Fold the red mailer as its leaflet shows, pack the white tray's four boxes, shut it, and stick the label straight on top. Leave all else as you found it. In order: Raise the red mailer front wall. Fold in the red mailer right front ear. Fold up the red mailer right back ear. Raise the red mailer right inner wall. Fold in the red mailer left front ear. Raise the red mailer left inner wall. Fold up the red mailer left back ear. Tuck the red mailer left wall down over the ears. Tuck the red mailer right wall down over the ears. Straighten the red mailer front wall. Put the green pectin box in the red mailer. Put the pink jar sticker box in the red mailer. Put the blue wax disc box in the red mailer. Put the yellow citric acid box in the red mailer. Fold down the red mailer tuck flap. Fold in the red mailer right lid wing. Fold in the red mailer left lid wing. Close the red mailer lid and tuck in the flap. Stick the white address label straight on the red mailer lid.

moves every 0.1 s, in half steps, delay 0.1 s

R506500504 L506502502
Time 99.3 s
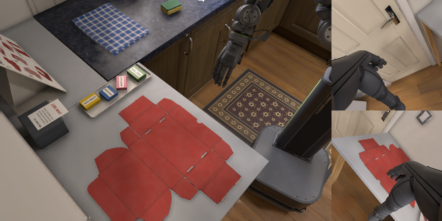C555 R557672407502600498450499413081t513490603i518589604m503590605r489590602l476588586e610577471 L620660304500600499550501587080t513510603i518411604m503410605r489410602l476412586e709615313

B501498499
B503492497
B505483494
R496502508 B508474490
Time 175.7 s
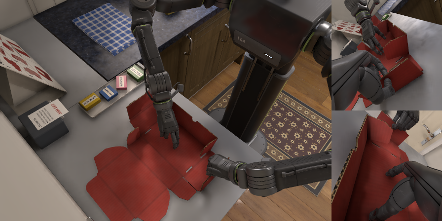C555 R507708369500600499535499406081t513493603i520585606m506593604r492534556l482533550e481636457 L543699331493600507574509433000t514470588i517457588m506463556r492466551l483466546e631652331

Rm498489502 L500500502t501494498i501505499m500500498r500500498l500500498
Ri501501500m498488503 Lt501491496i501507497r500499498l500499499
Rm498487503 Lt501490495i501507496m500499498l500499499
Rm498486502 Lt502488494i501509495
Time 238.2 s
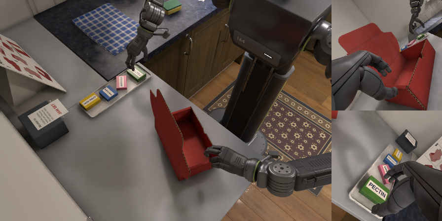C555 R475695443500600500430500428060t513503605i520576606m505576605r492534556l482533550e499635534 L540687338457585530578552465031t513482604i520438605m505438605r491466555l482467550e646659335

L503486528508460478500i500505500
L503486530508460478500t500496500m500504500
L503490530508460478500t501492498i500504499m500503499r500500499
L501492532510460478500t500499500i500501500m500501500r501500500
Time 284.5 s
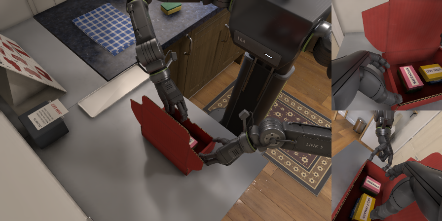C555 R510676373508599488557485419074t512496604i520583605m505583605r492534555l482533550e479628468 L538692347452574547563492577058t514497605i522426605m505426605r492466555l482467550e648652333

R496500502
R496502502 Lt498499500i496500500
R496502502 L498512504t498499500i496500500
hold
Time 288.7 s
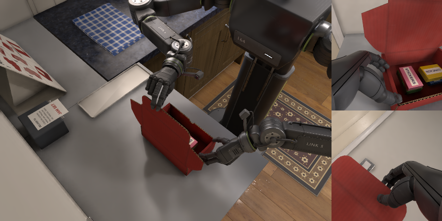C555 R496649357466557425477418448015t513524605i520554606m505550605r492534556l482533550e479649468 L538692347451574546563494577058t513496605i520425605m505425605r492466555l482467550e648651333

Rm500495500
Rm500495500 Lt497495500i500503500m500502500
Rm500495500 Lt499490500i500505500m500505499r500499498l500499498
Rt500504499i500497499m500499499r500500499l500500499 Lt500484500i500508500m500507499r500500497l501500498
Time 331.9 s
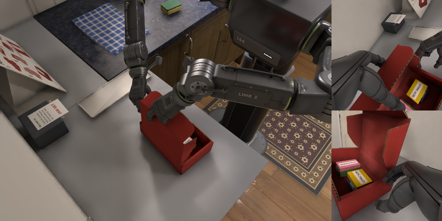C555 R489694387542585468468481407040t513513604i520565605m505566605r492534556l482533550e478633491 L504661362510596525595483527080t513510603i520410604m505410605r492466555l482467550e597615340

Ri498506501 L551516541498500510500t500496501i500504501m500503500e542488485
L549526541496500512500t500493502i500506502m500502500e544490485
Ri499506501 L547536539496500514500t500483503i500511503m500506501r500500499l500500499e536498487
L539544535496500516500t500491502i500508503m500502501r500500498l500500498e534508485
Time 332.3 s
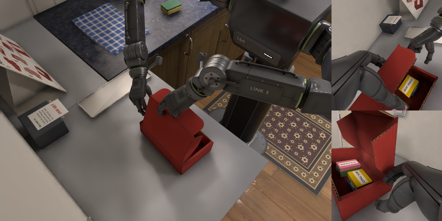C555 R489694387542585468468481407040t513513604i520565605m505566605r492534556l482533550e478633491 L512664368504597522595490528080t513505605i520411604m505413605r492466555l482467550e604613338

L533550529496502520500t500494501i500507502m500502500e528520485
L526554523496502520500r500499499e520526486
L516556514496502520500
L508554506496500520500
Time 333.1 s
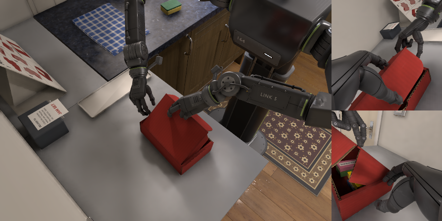C555 R489694387542585468468481407040t513513604i520566605m505566605r492534556l482533550e478633491 L516679374482597517595513527070t513499606i520417606m505416606r492466553l482467548e610623334

L482524480t500497500
L486516484
L492510490500500498500t500496500m500501500
hold
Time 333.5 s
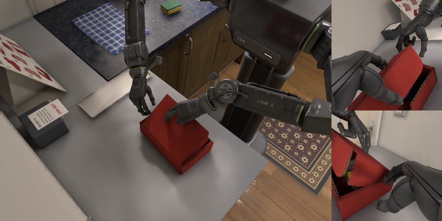C555 R489694387542585468468481407040t513513604i520566605m505566605r492534556l482533550e478633491 L513683371479596516595516527070t513499606i520418606m505416606r492466553l482467548e609627333

Li500502500
Ri499503500 Lt499496500i500503500m500501500
hold
Ri499502500 L498504496t499495500m500501500
L498508494500498502500i500504500m500501500
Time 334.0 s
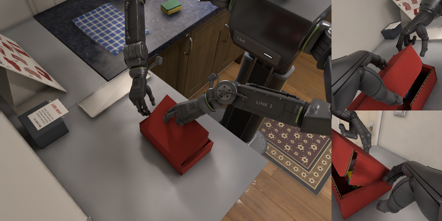C555 R489694387542585468468481407041t513513604i520568605m505566605r492534556l482533550e478633491 L513683371479596516595516527069t513499605i520418606m505417606r492466553l482467548e608627333

Ri499501500 L498514494498496504500t500494500m500502500
Ri499501501 L500522496498496506500i500504500
Ri499500501 L504530498496498510500t500493500i499504501m500502500e504530496
L508532500494500514500
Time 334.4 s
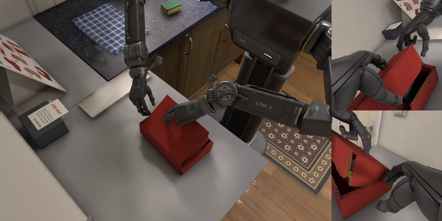C555 R489694387542585468468481407041t513513604i520568605m505566605r492534556l482533550e478633491 L513684371477596516594518528067t513498605i521419605m505418606r492466553l482467548e609629333

L516530508494500514500t500497500i500502500m500501500
Ri499499500 L528522519t500501500i500500499m500499500
L539514529500498504500t499503500i500499500
Ri499499500 L549510539t499503500i500499500m500500501
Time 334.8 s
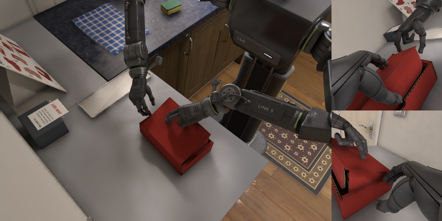C555 R489694387542585468468481407041t513513604i520567606m505566605r492534556l482533550e478633491 L516689373469594512592527528069t513498605i521417605m505415605r492466553l482467548e612636332

L547516537t500503500m500500501
Ri499499500 L540526523t500503500i500499500e512516498
L528534509m500502500e512520498
L520534500m500503500e508518500
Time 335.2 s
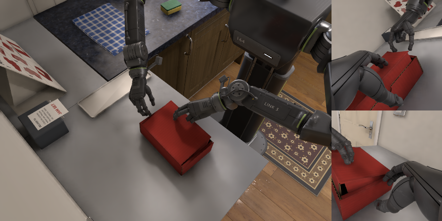C555 R489694387542585468468481407041t513513604i520567605m505566605r492534556l482533550e478633491 L522691378468594513592528528075t513502605i521416605m505411605r492466553l482467548e615639331

Ri499498500 L514528498m500505500
Lm500506501
Ri499497500 Lm499506501
Lm499506501
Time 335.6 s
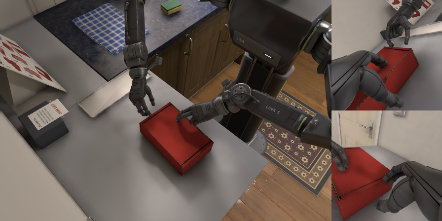C555 R489694387542585468468481407041t513513604i520567605m505566605r492534556l482533550e478633491 L525695378468594513592527528077t513503605i521415605m506411605r492466553l482467548e616642331

hold
L502504498500500498500m499507501
hold
Ri498496500
R504506502t500503500i499496500m500498500 L502502498m499508502
R502494506t500505500i499495500m500495500 L502490498
R492478512502500500500i500495500 L502474496500500498500t500499500i499505501m499507501r500501502l501500502
R466464521496506506500t500504500m500495500 L502450490498506500500t500497500i499507501m499505500
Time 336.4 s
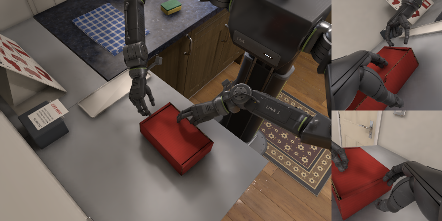C555 R489694387542585468468481407038t513515604i520567605m505564605r492534556l482533550e478633491 L525695378468594513592527528076t513503605i521415605m506413606r492466553l482467548e616642331

R435456531488514514500t500503500i500495500 L502430482496512502500m500503499l500500502
R409466538480520520500t501509499i499495499m500496499r500500499l500500499 L499436470494524502500t500497500i500504500m500504500r500500501
R397478538476524524500t500500501i500498500m500499500r500500499l501500500 L495454460492532504500t500497500i500503500m500504500e532438499
R389486536473526525500t500507499i500496499m500496499 L489474450490538504500i500504500m500505500
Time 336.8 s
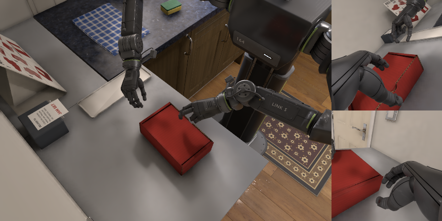C555 R477688392533585459463472412023t513522604i519558605m505558605r492534555l482533550e480634502 L525685375469594513594528519064t513499605i520423606m505421606r492466555l482467550e621632330

R387488534471528525500t502520493i499489497m500489496r500500498l500500498 L489486446490540506500t500497500i500504500m500504500
R387490534471528525500t500498500i500501500m500501500r500500501l499500500 L487490446490542506500i500504500m500505500
R389490534471528525500t499491502m500505502r500500501l500500501 L489492448490542508500t500497500i500504500m500505500
R391490534471528525500i501506502 L487490448490540508500i500504500m500505500
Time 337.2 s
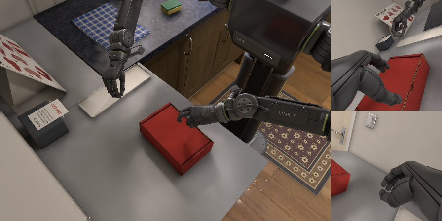C555 R459686396516581444456455422006t514533601i519552603m505552603r492534554l482533549e482640508 L523683367470594515595531498057t513496605i520427606m505426606r492466556l482467550e623624331

R393492532473528525500 L487488446490536508500t500497500i500504500m500505500
R391496526473528525500 L487486444488536508500i500504500m500505500e437412545
R388502516471528525500 L489488444488538506500t500497500i500505500m500505500e451458529
R392518494472528523500e535648431 L493492452490536504500t500497500i500505500m500506500e468492513
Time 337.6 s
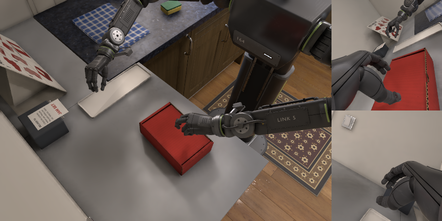C555 R438684401492571430454435439025t512520604i520558605m505558605r492534556l482533550e487661510 L519681357468593516589535472048t513493605i520433606m505433606r492466556l482467550e613604339

R401534470476526522500 L497498460492530500500t500497500i500505500m500506500e476506504
R423540456482520516500 L500500476494518500500t500497500i500506500m500506500e484508500
R449536457486514510500 L502500488t500496500i500506500m500506500
R475522469492508506500 Lt500495500i500506500m500506500
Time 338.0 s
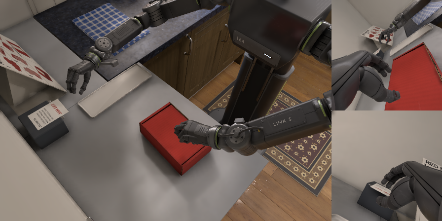C555 R420688397475560424455423455026t512520605i520558605m505558605r492534556l482533550e493681493 L518680350470594517583534456037t513490605i520440606m505440606r492466556l482467550e610605339

Lt500495500i500506500m500506500
Lt500494500i500506500m500506500
Lt500494500i500506500m500506500
Lt500493500i500506500m500506500
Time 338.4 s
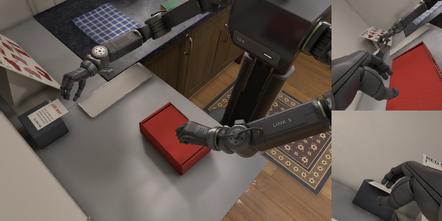C555 R418690394472557423455421458026t512520605i520558605m505558605r492534556l482533550e494683489 L518680350470594516583534455023t513483605i520447606m505448606r492466556l482467550e610605339

Lt500493499i500507499m500506499
Lt500493499i500507499m500506499
Lt500494500i500506500m500505500
R506496498 L504498504
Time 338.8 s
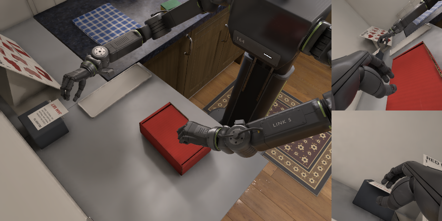C555 R418690394472557423455421458026t512520605i520558605m505558605r492534556l482533550e494683489 L518680350470594516583534455007t513475604i520455605m505456605r492466556l482467550e610605339

Lt500496500
R506496498 Lt500494500
hold
Lt500495500
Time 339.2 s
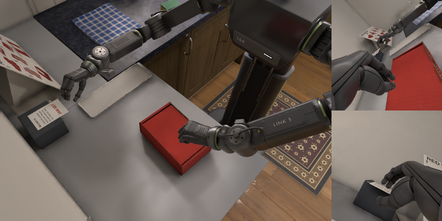C555 R418690394472557423455421458026t512520605i520558605m505558605r492534556l482533550e494683489 L518680351470594516583534456000t513469605i520458606m505458606r492466556l482467550e610605339

Lt500495500i500501500m500501500
Lt501486495i498507497m500507496r500500499l500500499
R500498498 Lt503475487i496513494m499512492r500500498l501500498
R494502490 Lt502480490i497510495m499509494r500500497
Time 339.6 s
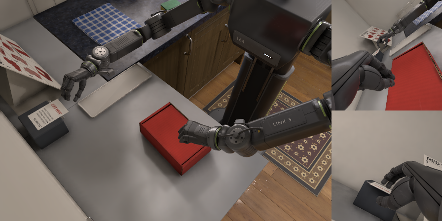C555 R418690394472557423455421458026t512520605i520558605m505558605r492534556l482533550e494683489 L518680351470594516583534456000t513464604i520459605m505460605r492466555l482467550e610605339

R484504480 Ll501499498
R473504469 Lt501492496i498504498m499503498r500500498l501500498
R467502463 Lt499500500i499500500m500499501r500500498l500500498
R469502465 Lr500500498l500500498
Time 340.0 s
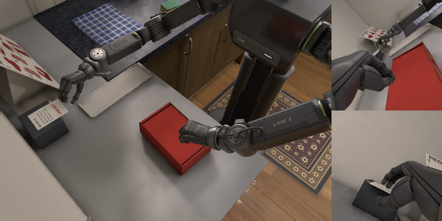C555 R416691391472557423455421458026t512520605i520558605m505558605r492534556l482533550e493683483 L518680351470594516583534456000t513462603i521459605m505460604r492466552l483467547e610605339

R477500474 Lr500500498l500500498
R488498486 Lt500498499r500499499l500499499
hold
hold
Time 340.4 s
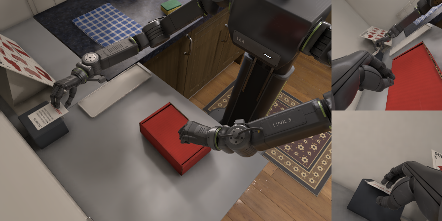C555 R411692386473557423455421458026t512520605i520558605m505558605r492534556l482533550e492681473 L518680351470594516583534456000t513464604i520458605m505459605r492466550l482466545e610605339

Rt500505500i500496500m500496500 Ll500500501
Rt500506500i500495500m500495500
Rt500506500i500495500m500495500
Rt500505500i500495500m500495500
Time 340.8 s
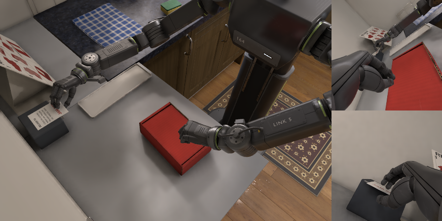C555 R410691386472557423455421458017t513525605i520554605m505554605r492534556l482533550e492681473 L518680351470594516583534456000t513464604i520458605m505459605r492466550l482466546e610605339

Rt500504500i500495500m500495500
Rt500505500i500495500m500495500 Lr499500501
Rt500505500i500494500m500499500
Rt500505500i500494500m500500499
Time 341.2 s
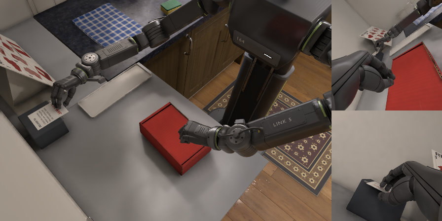C555 R410691386472557423455421458007t513530605i520548606m505551606r492534556l482533550e492681473 L518680351470594516583534455000t513464604i520458605m505459605r492466551l482466546e610605339

Rt500500499i500494500
Rt500505498i499498499m500494498l500500499
Rt501511496i498496498m500492498r500500498l500500498
Rt502516494i498495496m499491497l501500498 Li499503499
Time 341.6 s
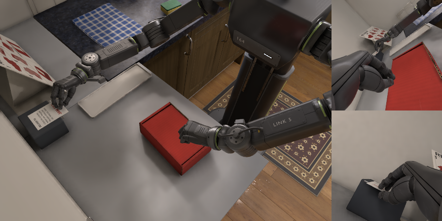C555 R410691386472557423455421458004t513531604i521545606m506551605r492534556l482533550e492681473 L518680351470594516583534456000t513464604i520458605m505459605r491466551l482466546e610605339

R504498500t502514495i498494497r500500497l501500498
R504492502t501510496i498492496m499490495l501500498
R508484506r500500498
R512472510r500500498l500500498
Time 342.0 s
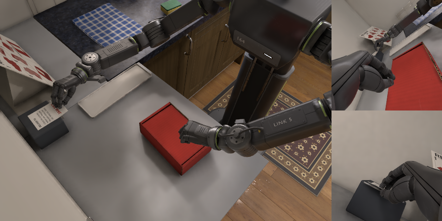C555 R411690386472557423455421458000t512536603i520546605m505549605r492533552l483533547e492681474 L518680351470594516583534456000t513465604i520459605m505459605r491466551l482466546e610605339

R516464514m499492497r500500498l500500498
R524456520
R526454525i499494498m500496499r500500498l500501498
R529454527
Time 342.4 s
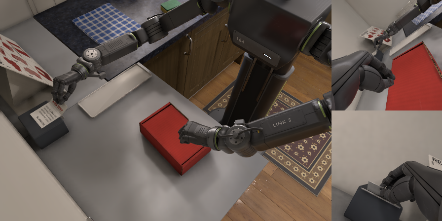C555 R413685388472557423455421458000t512536603i519544604m505546604r492533550l482533545e490679482 L519680351470594516583534455000t513465604i520459605m505459605r491466551l482466546e610605339

R533456531 Lm500501499
R539456535t502510496m500495497r500501499l500501499
R545454539
R555448547
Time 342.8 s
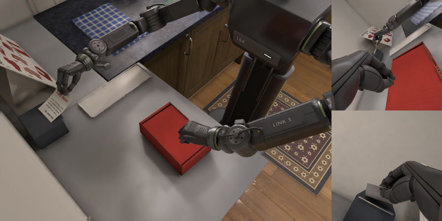C555 R418678393472557423455421458000t512536603i520544605m506546604r492534548l482534544e488672496 L518680351470594517583534455000t513465604i520459605m505459605r491466551l482466546e610605339

R559448551
R551458545r500501499l500501499
R537470531
R522482516
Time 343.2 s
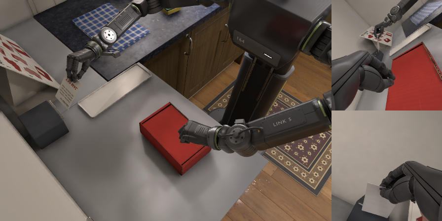C555 R426671400472557423455421458000t512536603i520544605m506546604r492534548l482535543e487662508 L518680351470594516583534455000t513465604i520459605m505459605r491466551l482466546e610605339

Rt502509497r499501499
Rt502505499i499496499m499497499
hold
Ri499496498
